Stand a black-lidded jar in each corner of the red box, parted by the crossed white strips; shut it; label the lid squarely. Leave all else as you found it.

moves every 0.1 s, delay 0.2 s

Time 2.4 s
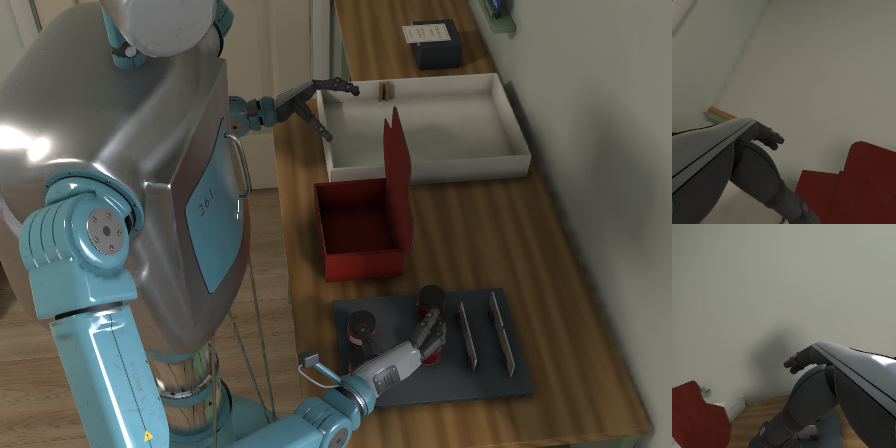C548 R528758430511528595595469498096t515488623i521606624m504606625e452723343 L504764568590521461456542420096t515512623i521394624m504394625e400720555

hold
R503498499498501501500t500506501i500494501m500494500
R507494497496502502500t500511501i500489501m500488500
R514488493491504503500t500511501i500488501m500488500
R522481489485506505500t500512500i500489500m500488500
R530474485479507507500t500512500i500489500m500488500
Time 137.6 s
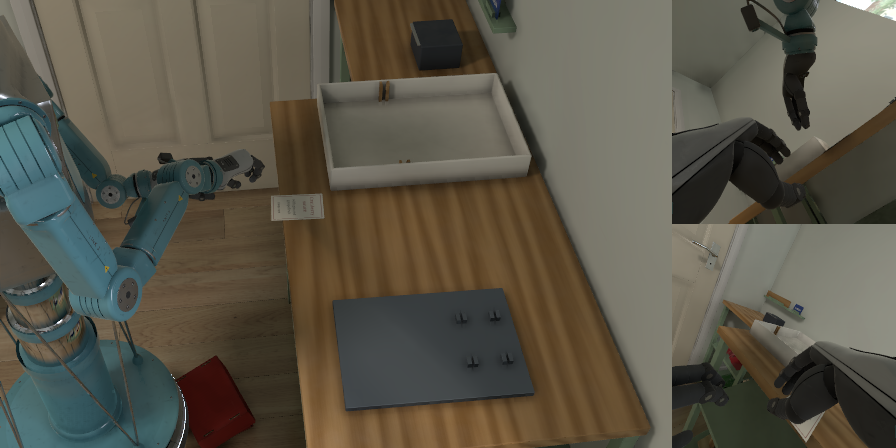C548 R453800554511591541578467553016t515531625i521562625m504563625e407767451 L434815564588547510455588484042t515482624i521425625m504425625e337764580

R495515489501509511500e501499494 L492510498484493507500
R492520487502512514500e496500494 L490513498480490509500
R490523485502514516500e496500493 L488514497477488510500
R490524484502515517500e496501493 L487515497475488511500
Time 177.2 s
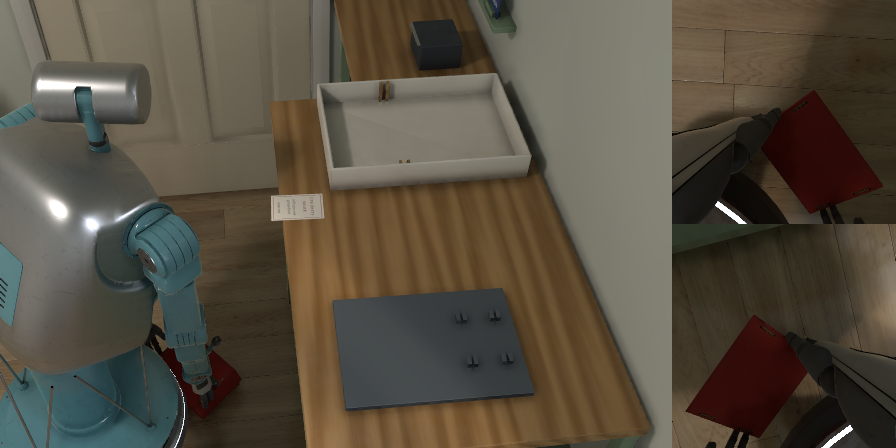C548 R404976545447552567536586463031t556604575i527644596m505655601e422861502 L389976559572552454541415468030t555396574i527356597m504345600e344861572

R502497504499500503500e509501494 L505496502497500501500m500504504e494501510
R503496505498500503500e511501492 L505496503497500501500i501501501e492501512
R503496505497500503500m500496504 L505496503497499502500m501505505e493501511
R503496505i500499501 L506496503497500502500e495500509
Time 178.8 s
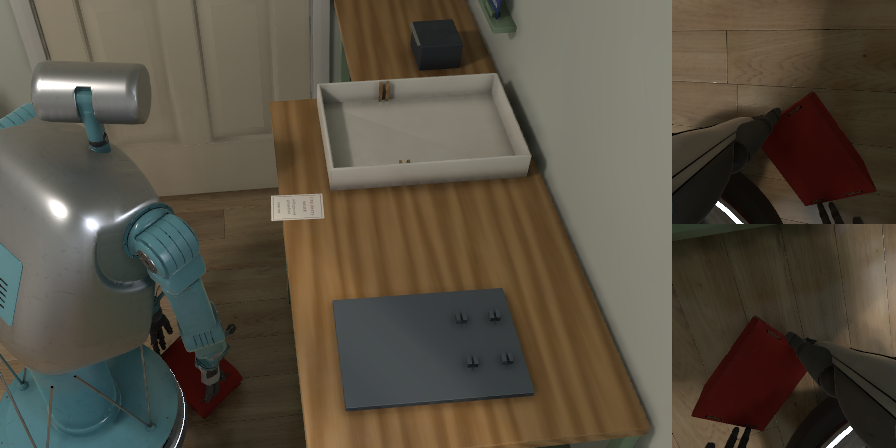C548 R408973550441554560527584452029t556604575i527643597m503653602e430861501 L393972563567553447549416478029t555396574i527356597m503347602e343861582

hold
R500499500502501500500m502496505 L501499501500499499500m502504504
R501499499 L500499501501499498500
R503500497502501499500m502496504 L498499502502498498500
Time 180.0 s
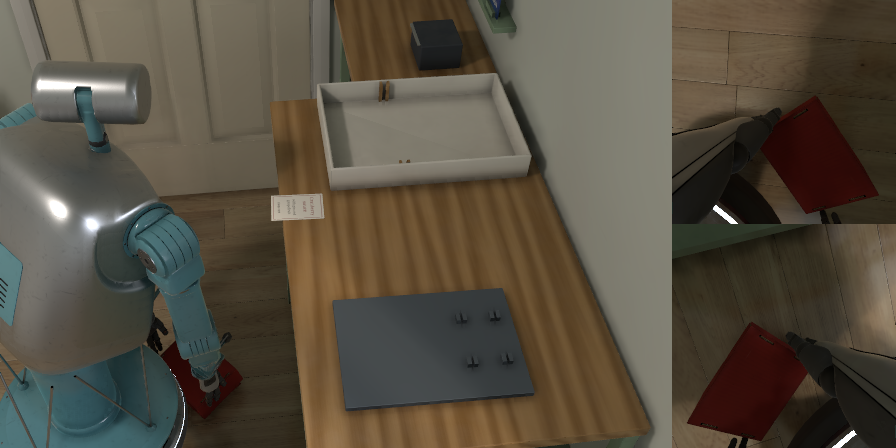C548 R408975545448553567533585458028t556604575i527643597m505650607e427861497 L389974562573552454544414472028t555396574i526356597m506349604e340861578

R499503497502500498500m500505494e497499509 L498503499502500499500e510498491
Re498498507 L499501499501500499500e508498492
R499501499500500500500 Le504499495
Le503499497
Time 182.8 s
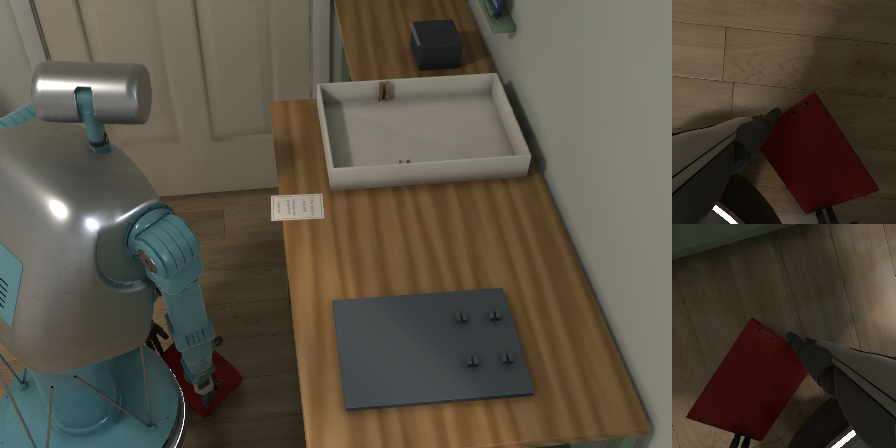C548 R405976546449553568535585461030t556604575i527643597m505654602e423861502 L390976560574551456542414470031t555396574i527356596m505344599e346861572

Rm499500497e498500501 L502499498m498504504
Lm498504505
Rm499498499 Lm498505505
Rm499499499 Lm498505506
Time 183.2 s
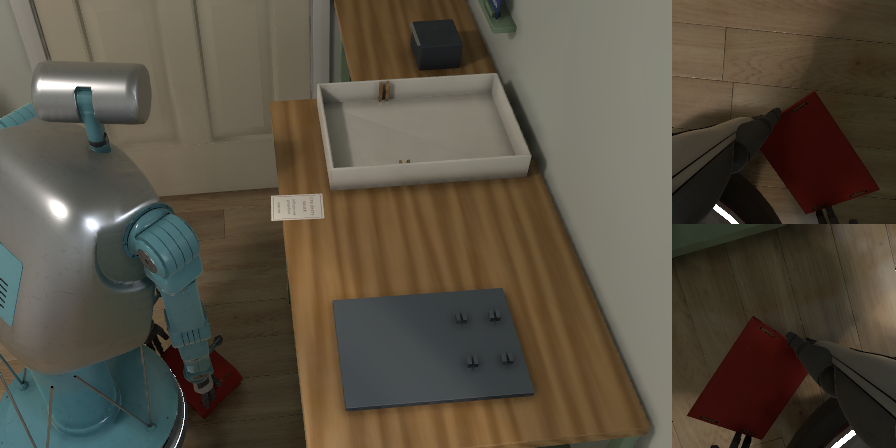C548 R405976546449552568535585461031t556604575i527644596m505655599e422861503 L390976560574552456542414469031t555396574i527355595m505344599e347861572

Rm499498501 Lm497506507
Rm499498502
Rm499498503 Lm497506507
Rm499498504 Lm497507507
Ri500499502 Lm497507507
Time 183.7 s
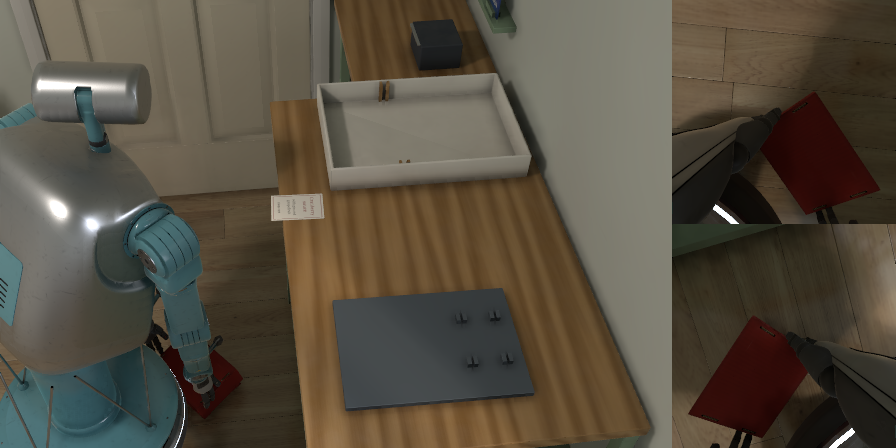C548 R405976546449552569534586461031t556604575i527644596m504655598e423861503 L390976560573552456542415469031t555396574i527355595m505345600e347861572

Rm499498504 Lm497507508
Rm499497504
Ri499498502m499497504 Lm498507508
Ri499497503m499497504
Ri499498502m499497505 Lm498507508
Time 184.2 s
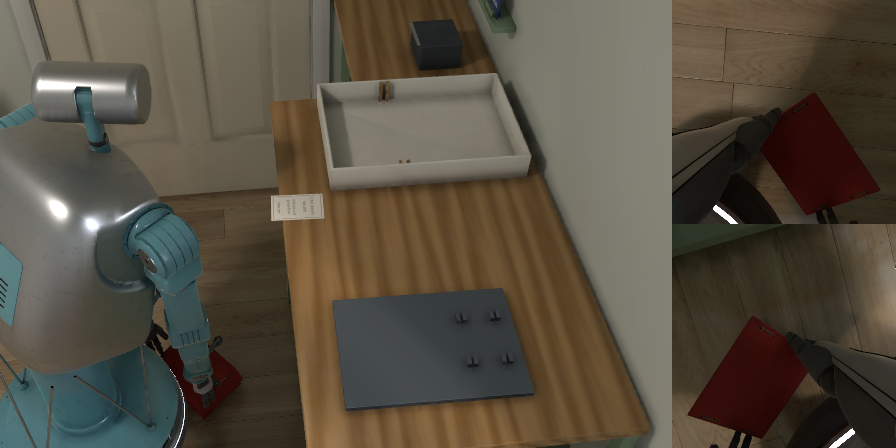C548 R405976546449552568535585461031t556604575i527644597m504655599e422861503 L390976560573552456542415469031t555396574i527355595m504346601e347861572

Ri499499500m499496505 Lm498508508
Rm499496505 Lm498507508
Ri499500500m499496505 Lm498507507
Rm499496505 Lm498507507
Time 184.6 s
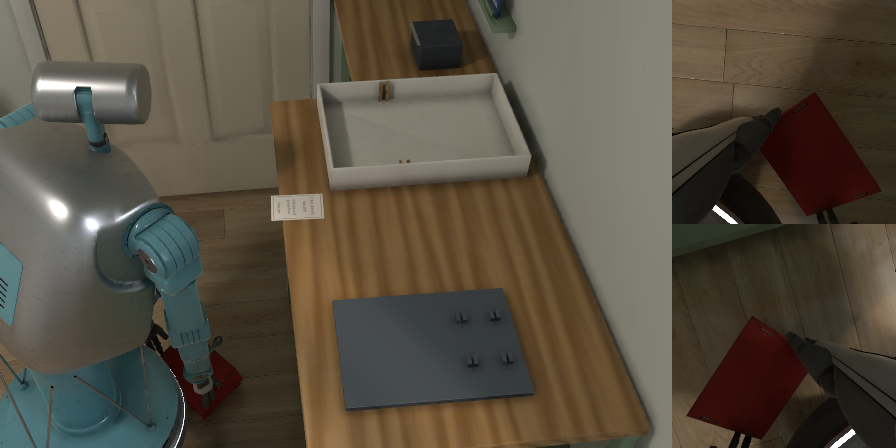C548 R405976546449552568535585461030t556604575i526643597m504655601e422861503 L390976560573552456542415469030t555396574i527355595m504346602e347860572

Rm499495506
Rm499496505
Ri501500500 Lm498508508
Rm499497504
R499498502 L504498498
R500497503500500502500m499495505e507501494 L505497499
R501497503e510501493 L506496500497500499500e490502506
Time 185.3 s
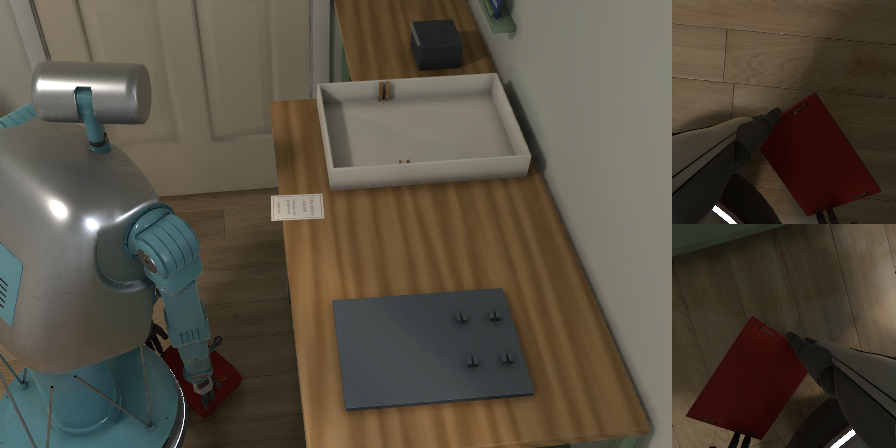C548 R405976546449552568535585461031t556604575i527643597m504655601e422861503 L390976560573552456542415469030t555396574i527355595m504346602e347860572

R501496504499500503500e512501491 L506496500497500500500e485502509
R500495505499501503500e511501490 L505495499496499501500m500508508e485502511
R500495505498501503500m499494507e510501490 L505495499e487501511
R500495505i499500501m499493507 L505495500497499501500m500508508e489501509
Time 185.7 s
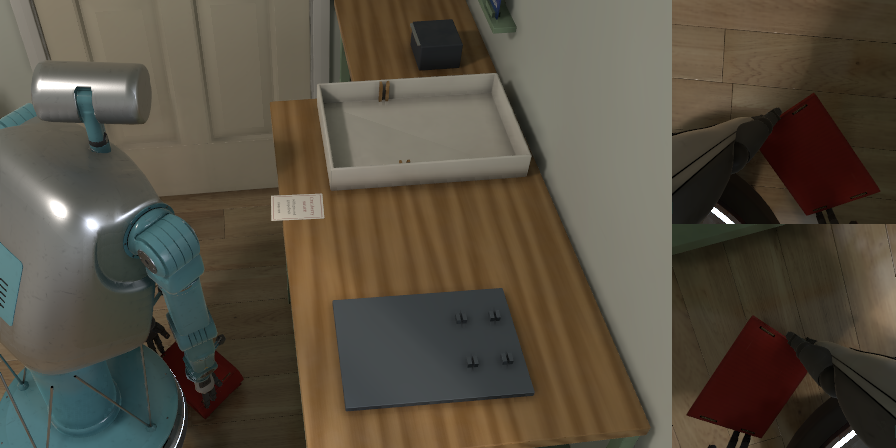C548 R406975546447552567533585459031t556604575i527644596m505655600e426861502 L391975561573552455543414471030t555396574i527355595m503347602e345861574

R500496505499500502500m499492508 L505495500497500501500e491501507
R500496504i499499501 Le493501505
R499497504500501502500i500501499 L504497498
Ri500500499m498492508
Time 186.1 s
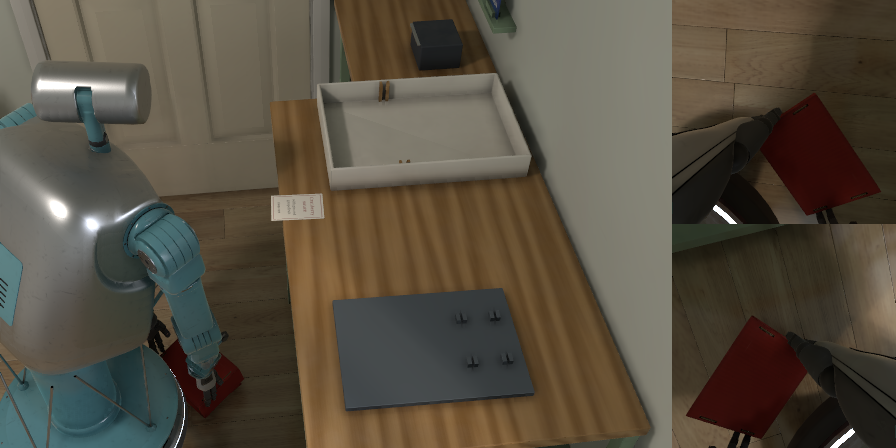C548 R407974547446553565531585457030t556604575i526644597m505654601e428861500 L392974561571552454545415473030t555396574i527355595m504347602e342861577

Ri500499500
L503497498m500507508
Rm498492509
hold
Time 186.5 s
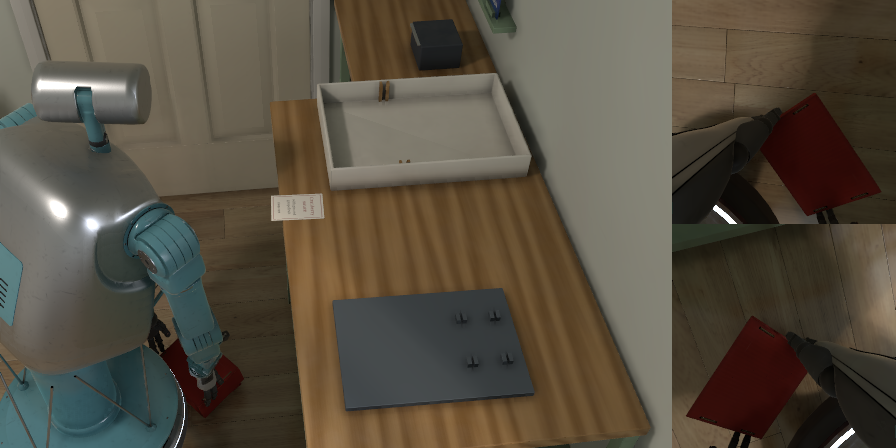C548 R407974547446553566531585456030t556604575i526643596m504654601e428861499 L392974562571552453545415473030t555396574i527355595m504347602e342861577

Rm499491509
R498497503m499491509 L504497498
R499497504 L504497499498499499500m499507507
R500497505500500502500m499492509 L505496500498499500500
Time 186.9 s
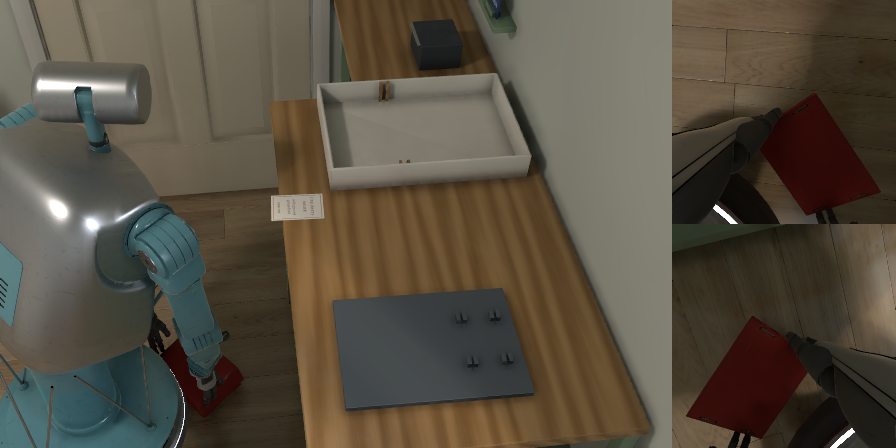C548 R407974547446553565531585456030t556604575i526643596m504653602e429861499 L392974562571552454545415473030t555396574i527355595m504346602e342861577

R501496506499500503500 L506495501497500500500
R501495507499500503500 L506494501497500501500
R502494508498501503500 L507494501496500501500
R502494509498501503500m500492508 L507494502496499501500m500507508
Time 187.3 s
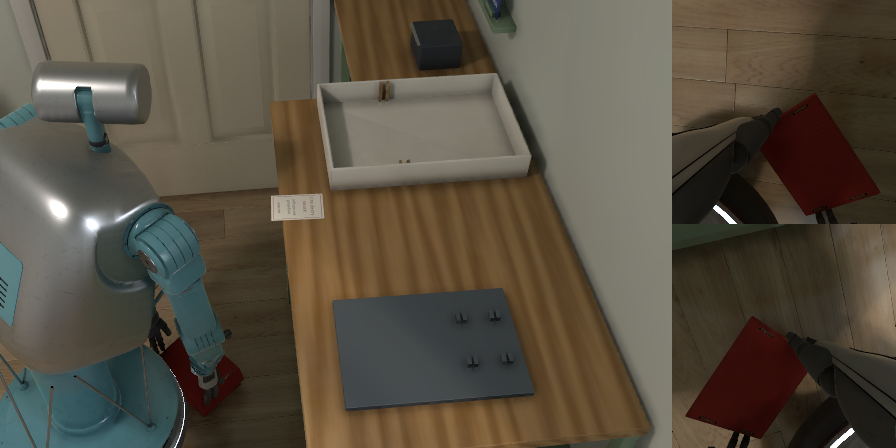C548 R408974548445554564529584455030t556604575i526643596m504654602e430861499 L393973563570553452547415475030t555396574i527355595m504347602e341861579

R502494509498501504500m500493507 L507494502496499501500
R503494509499501504500 L507494503496499502500
R503494509499501504500m499492508 L508494503496500502500m499508508
R503495508498500504500 L508494503496500501500m499508508
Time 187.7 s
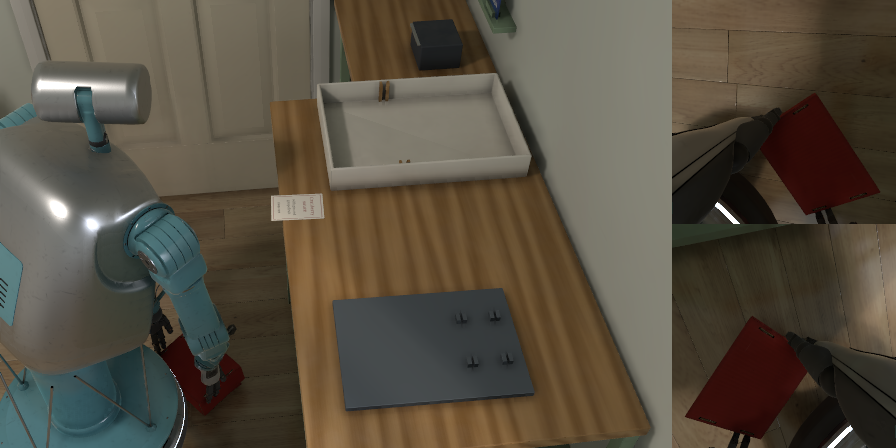C548 R410972550443554562526583451030t556604575i526643596m505654601e433861500 L394972564568553450550416479030t555396574i527355595m505346602e341861582

R503495508498500504500 L508494502496500501500
R502495509498501504500 L508495502496499501500m499507506
R502495509499501504500 L508495502496499501500
R502495509499501504500 L508495502496499501500
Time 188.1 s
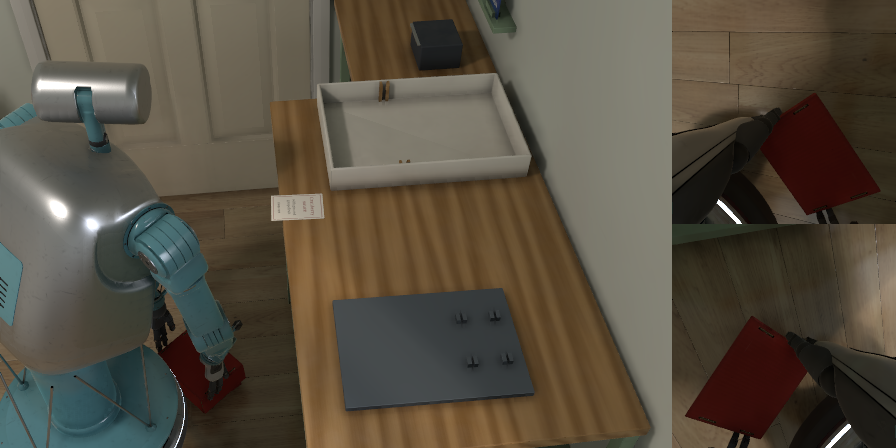C548 R411971552441554560523582447030t556604575i526643596m505653602e435860502 L396971566566554448553417483030t555396574i527355595m505347602e342860584

R503495509498501504500 L508495502496499502500m499508508
R503495509498501503500 L508495503496499502500m498507508
R503495508498501503500 L508495503496500502500
R503496508498501504500m499492508 L508496503496500502500m498508509
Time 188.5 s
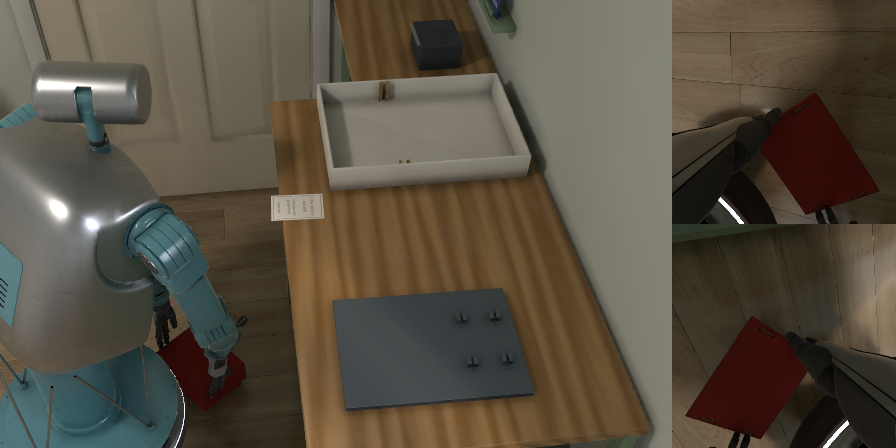C548 R413970554439555558519580444030t556604575i526643596m504653602e436860504 L398969568565554446556418486030t555396574i527355595m505346601e345860586

R503496509498501504500 L508496503496499502500
R502496508499500504500 L507496502496499501500
R502496508499500503500 L507496502496499501500
R501497507499501503500 L506497501497499501500
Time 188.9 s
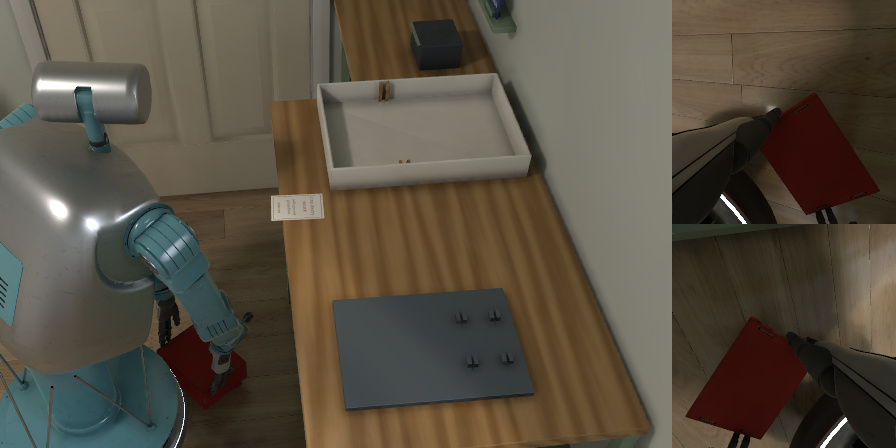C548 R415968556437555555516579441030t556604575i526643596m505653602e437859508 L399968570563554443559420489030t555396574i527355595m505346602e349859587

R500497506 L505497500m498508508
Rm498492508
hold
R498499504 L503499498
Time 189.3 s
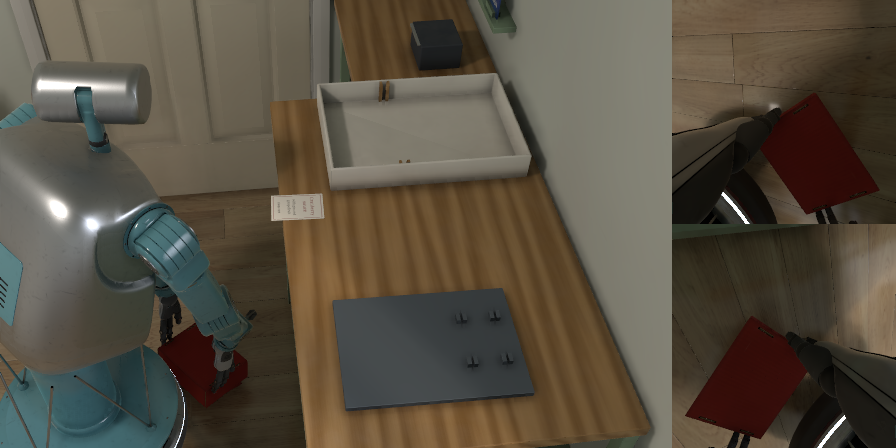C548 R416968557436554554515578439030t556604575i526643596m505653602e437859510 L400968571562554442560421491030t555396574i527355595m505347602e350859587

hold
hold
hold
hold
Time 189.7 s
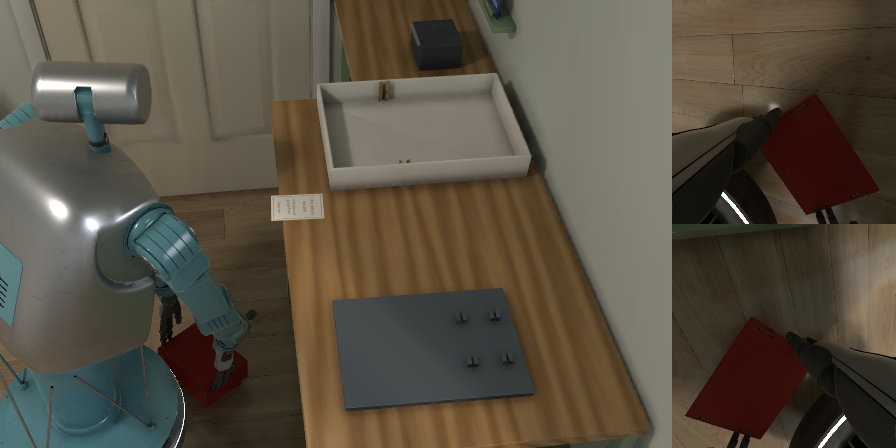C548 R416968557436555554515578439030t556604575i526643596m504653602e437858511 L400968571562554442560421491030t555396574i527355595m504347602e351859587

Rm498493508
hold
hold
Rm498494506
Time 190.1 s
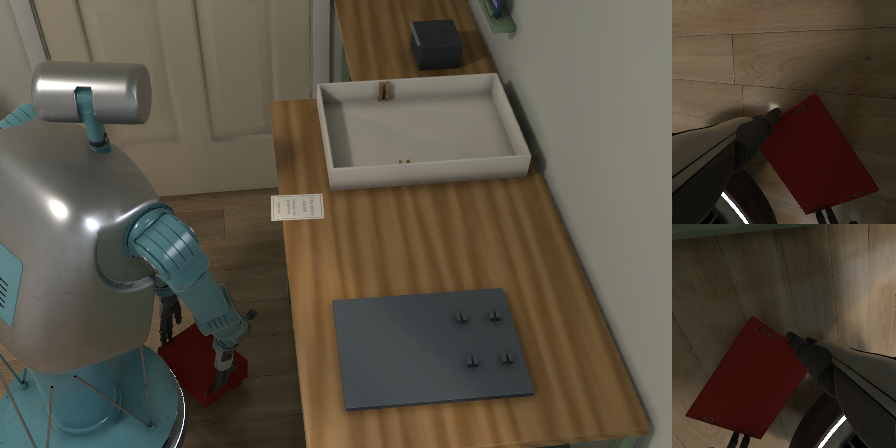C548 R416968557436555554515578439030t556604575i526643596m504654602e437858511 L400968571562554442560421491030t555396574i527355595m504347602e351859587

hold
hold
Rm499492508
hold
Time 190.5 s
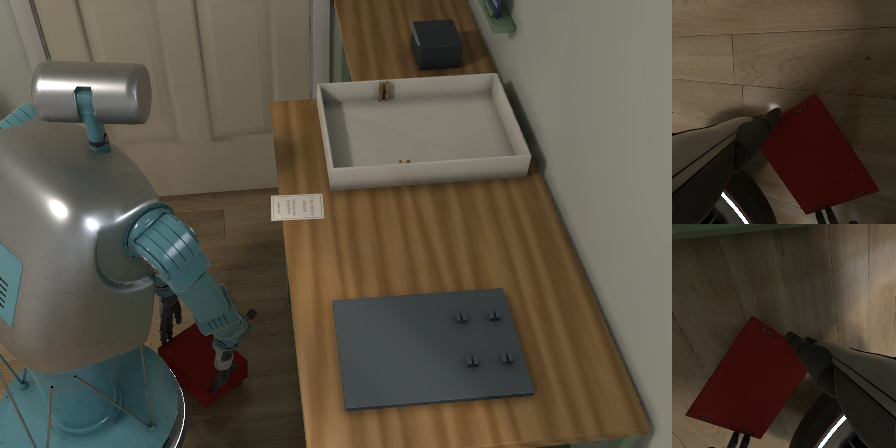C548 R416968557436554554515578440030t556604575i526643596m504654601e437858511 L400968571562554442560421491030t555396574i527355595m505347602e351859587

hold
hold
R499498504 L504498498498499500500m497508508
R500497505 L505497499
R501496506 L505497500
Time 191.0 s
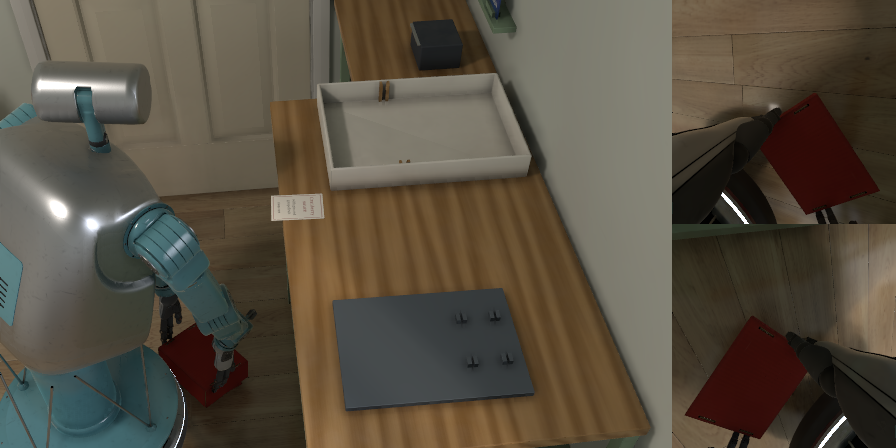C548 R416968557436555554515578439030t556604575i526643596m505653602e437858511 L400968572562554442560421491030t555396574i527355595m505347602e351858587

R501496507 L506496501
R502496508 L507496501
R502496508501501502500 L507496502
R501496508 L507496502
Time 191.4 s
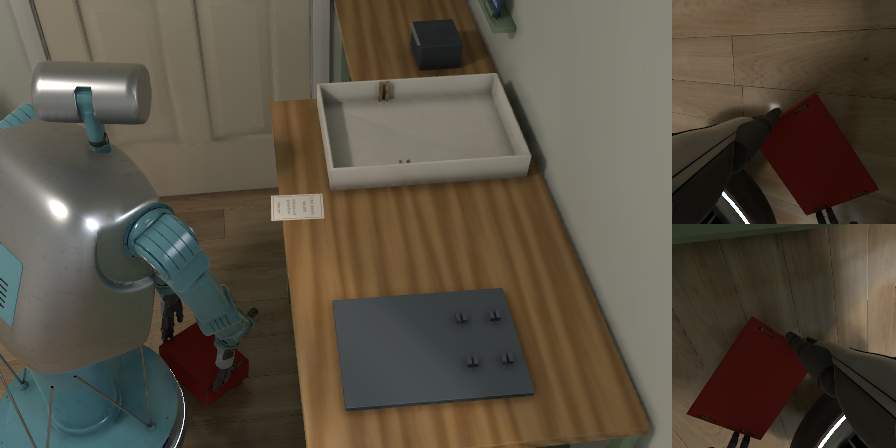C548 R417967558436555554515578439030t556604575i526643596m503653602e438858511 L401967573561554442561421491030t555396574i527355595m504347602e352858588

R501496508 L506496501
R501496507 L506496501
R500497506m501492508 L505497500m500508508
R499498505
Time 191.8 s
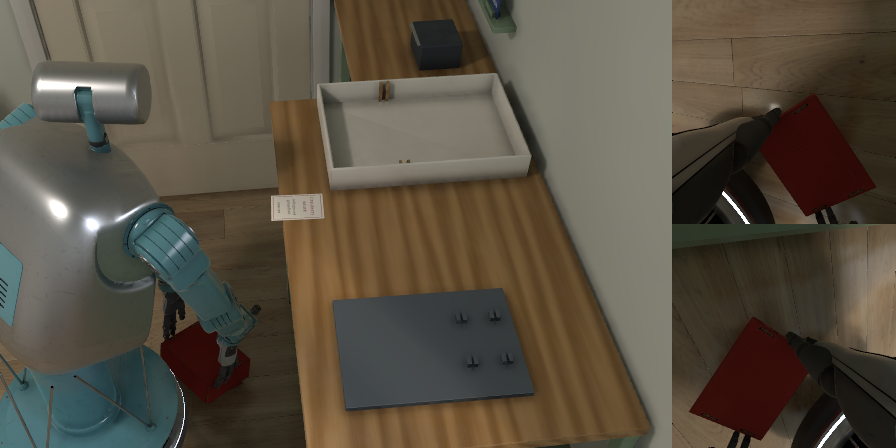C548 R418966560436554554514578439030t556604575i526643596m503654601e438858512 L403966574561554442561421492030t555396574i527355595m503347602e352858589

R499498505 L504498499
Rm502492508 Lm501508508
hold
hold
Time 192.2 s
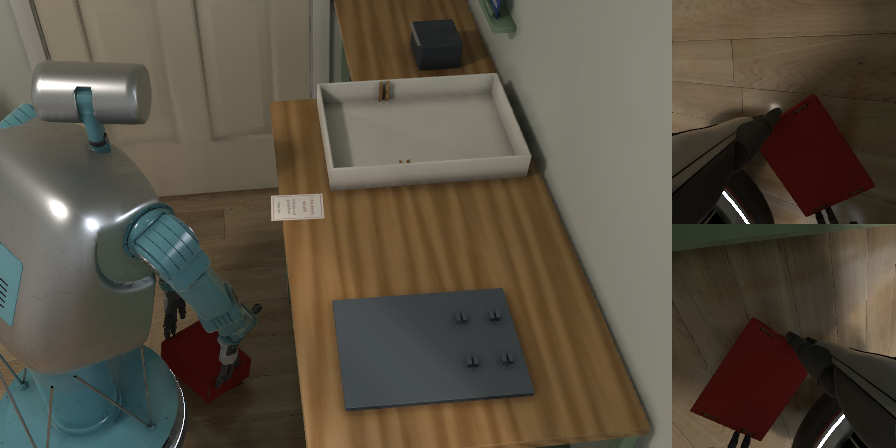C548 R419966560436555554514578439030t556604575i526643596m503653602e439858512 L403966575561554442561421492030t555396574i527355595m503347602e352858590

Rm502492508
R499498505m503492508 L504498499
R500497506 L505497500m501507507
R501496507m503492509 L506496501
R501496508 L507496501
R502496508m502492508 L507496502
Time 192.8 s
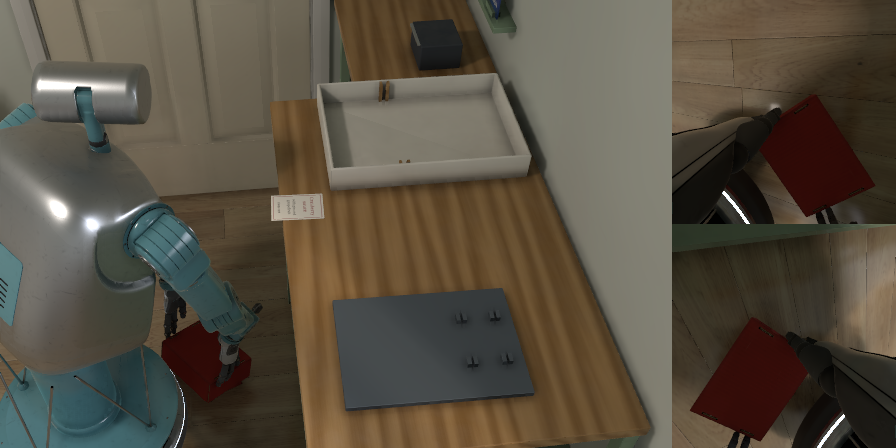C548 R419965560436555554514577438029t556604575i526643596m504653602e439858512 L404965575561554442561421492030t555396574i527355595m504347602e352858590

R502495508502501501500 L507495503
R502495508 L507495503m501507508
R502495508m502492508 L507495502
R502496508 L507496502
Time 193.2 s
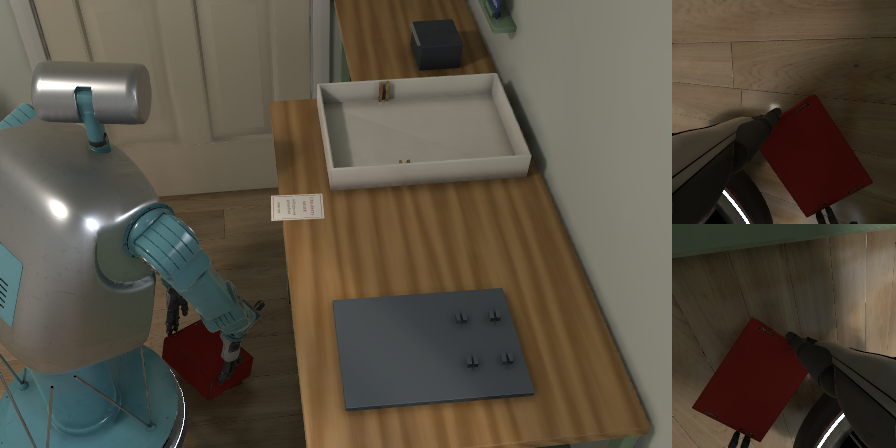C548 R421964562436555554514577438029t556604575i526643596m505653602e441857512 L405964577561554442561421492030t555396574i527355595m504347602e352857591

R503496509 L506496503
R503496509 L507496503
R502495509 L507496503m501507507
R502496508m502493508 L507496502
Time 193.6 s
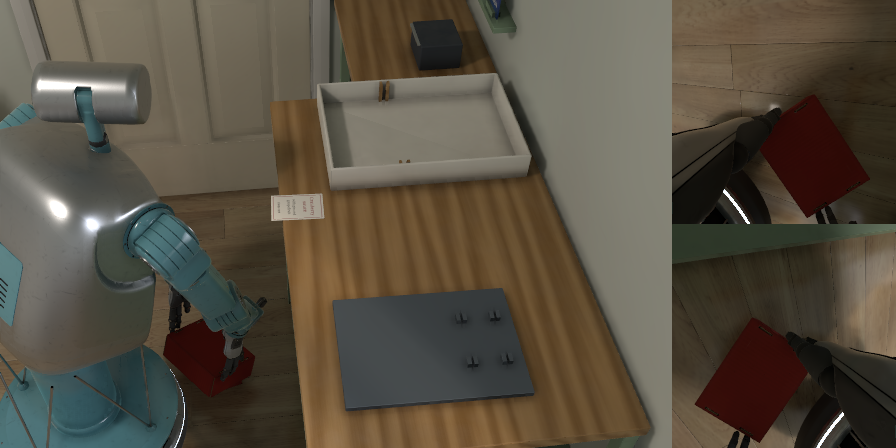C548 R422963564436555553514577438029t556604575i526643596m505653602e441857513 L407962578561554442561421492030t555396574i527355595m504347602e352857593

R502496508 L506496502
R501497507m501492508 L506497502
R501497506m501493508 L505497501
Rm501493508 L505498500m500507507
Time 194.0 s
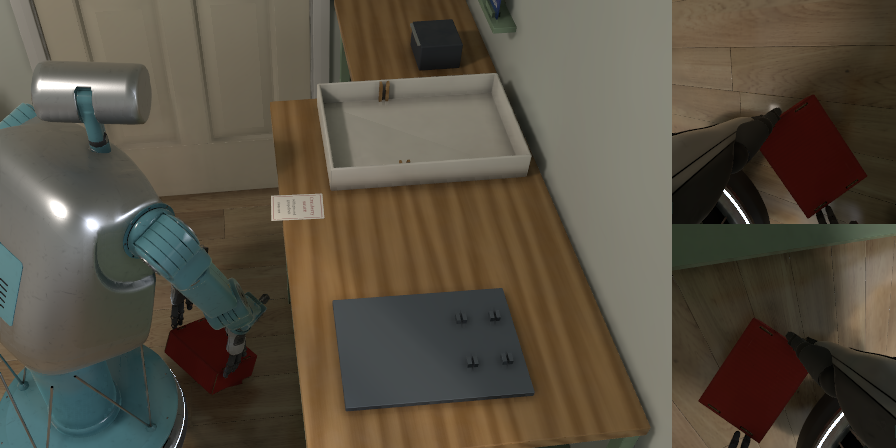C548 R424962566436555554514577438030t556604575i526643596m505654602e442856514 L408961580561554442561421492030t555396574i527355595m505347602e353857593

hold
Rm500491509
Rm500490510
hold
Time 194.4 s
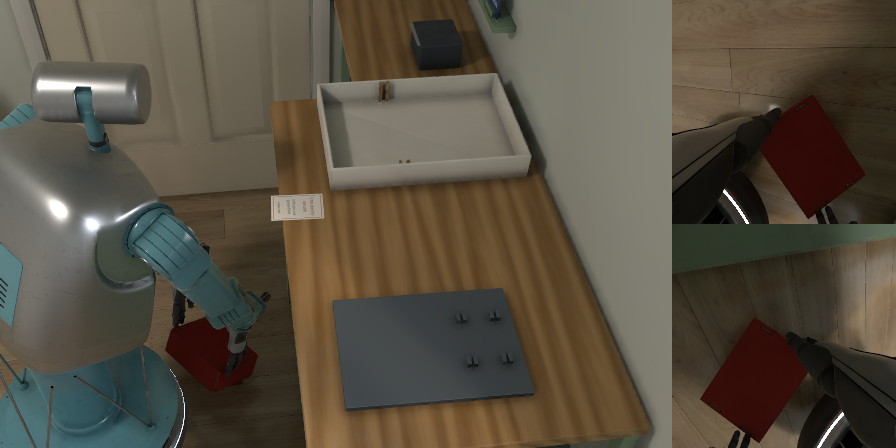C548 R424961566436555554514577438030t556604575i526643596m505654602e443856514 L409961581561554442561421492030t555396574i527355595m505347602e353857594

Rm500492507
R498499504m500494506
R498499505m500493506 L503498499m500507507
R500498506 L504498500
R501497507 L505497501499499498500
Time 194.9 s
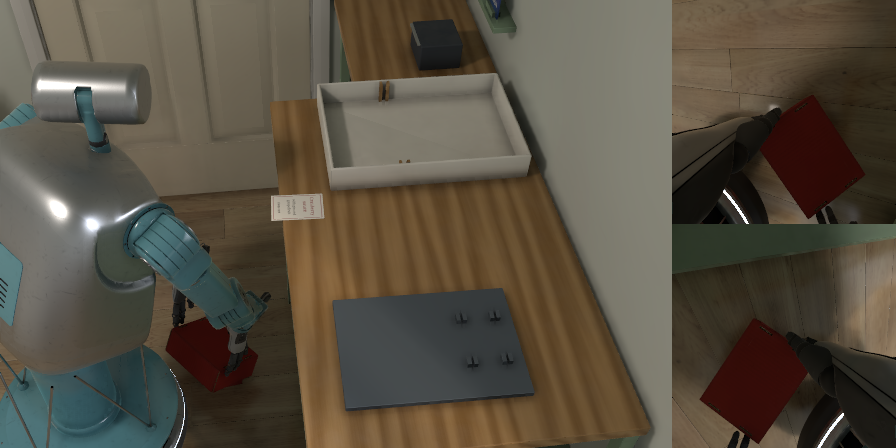C548 R424961566436555554514577438030t556604575i526643596m505653602e443856514 L409961581561554442561421492030t555396574i527355595m505347602e353857594

R502496508503501500500m499492509 L507496502m499506507
R502496508 L507496503
R503496508 L508496503500499498500
R503496509m500492508 L508496504
